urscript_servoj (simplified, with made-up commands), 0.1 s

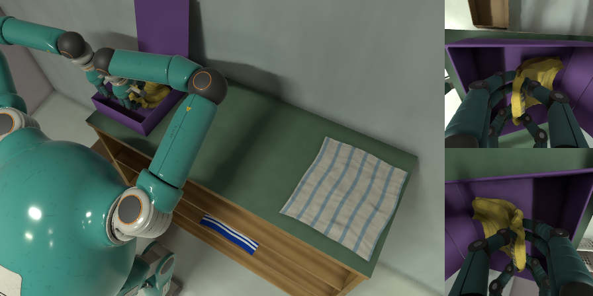R joints 143 34 -80 108 96 -83 -76, 417 97 918, 27 10 -96, -96 0 -27, 5, tips 0 -11 144, 12 11 146, -12 11 146. L joints 137 90 -81 137 -79 79 78, 418 180 919, 27 -11 -96, 96 0 27, 5, tips 0 11 145, 12 -11 146, -12 -12 146. Torso joints 324. Base. Camera -45 -585 1758, 44 34 -83, 54 -84 -6
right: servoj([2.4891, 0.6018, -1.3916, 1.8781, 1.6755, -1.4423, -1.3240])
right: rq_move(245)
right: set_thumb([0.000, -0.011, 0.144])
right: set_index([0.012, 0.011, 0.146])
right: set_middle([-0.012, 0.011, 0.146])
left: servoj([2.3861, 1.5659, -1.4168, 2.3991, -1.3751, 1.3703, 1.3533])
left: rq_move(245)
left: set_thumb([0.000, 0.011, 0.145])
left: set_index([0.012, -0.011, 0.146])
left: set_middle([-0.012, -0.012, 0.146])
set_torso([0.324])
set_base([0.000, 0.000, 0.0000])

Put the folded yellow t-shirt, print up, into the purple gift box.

right: servoj([2.4825, 0.6040, -1.3877, 1.8620, 1.6862, -1.4441, -1.3430])
right: rq_move(250)
right: set_thumb([0.000, -0.012, 0.144])
right: set_index([0.012, 0.012, 0.145])
right: set_middle([-0.012, 0.012, 0.145])
left: servoj([2.3828, 1.5602, -1.4179, 2.3805, -1.3630, 1.3751, 1.3388])
left: rq_move(250)
left: set_thumb([0.000, 0.012, 0.144])
left: set_index([0.012, -0.011, 0.145])
